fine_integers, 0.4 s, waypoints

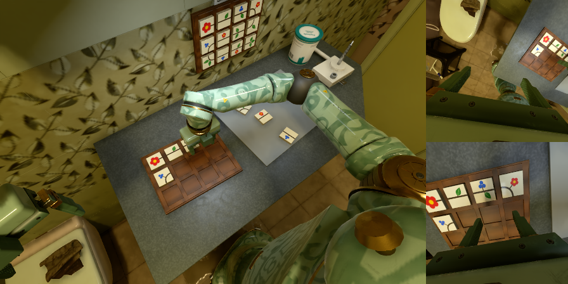R 490 -139 77, 2 0 -100, -26 -97 0, 66. L 464 238 320, 0 0 -100, 0 -100 0, 110. Base. Camera 244 69 682, 33 -35 -88, -74 -67 -1
48990,-13917,7651,31125,-4143,261,6573,46401,23768,31969,31410,6,-18,11000,0,0,0

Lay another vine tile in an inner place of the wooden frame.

45602,-27855,7517,31132,-3593,146,6573,46399,23780,31963,31418,7,-9,11000,-2,-3,-2
